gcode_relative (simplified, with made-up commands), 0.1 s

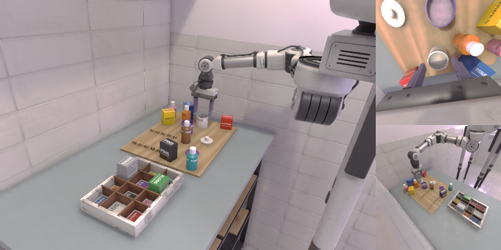R 734 -250 87, 0 -1 -100, 99 16 0, 64. Base. Camera 140 711 562, 52 -74 -44, -80 -60 6

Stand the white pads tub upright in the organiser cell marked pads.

G91 G1 X0.0 Y-0.3 Z-4.3
